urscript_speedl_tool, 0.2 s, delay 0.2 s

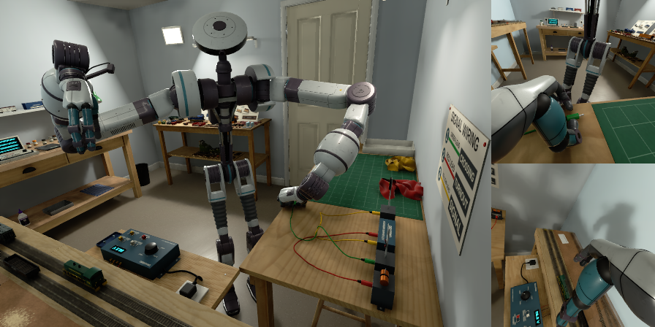R -445 162 717, 0 100 0, 32 0 -95, 119, tips 21 -14 152, 30 130 154, 6 130 155. L 174 617 1062, 23 83 51, 92 -3 -38, 12, tips 25 -35 133, 26 -80 134, 9 -55 93. Base. Camera 616, -3 35 94, 100 8 0

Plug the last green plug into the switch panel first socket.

speedl(in_tool([0.000, 0.000, 0.000, 0.00, 0.00, 0.00]), a=5) # right
rq_move(0) # right
set_thumb([0.000, 0.000, 0.000]) # right
set_index([0.000, 0.000, 0.000]) # right
set_middle([0.000, 0.000, 0.000]) # right
speedl(in_tool([0.000, 0.000, 0.000, 0.00, 0.00, 0.00]), a=5) # left
rq_move(247) # left
set_thumb([0.000, 0.000, 0.000]) # left
set_index([0.000, 0.018, -0.002]) # left
set_middle([0.000, 0.000, 0.000]) # left
set_base([0.000, 0.000, 0.00])
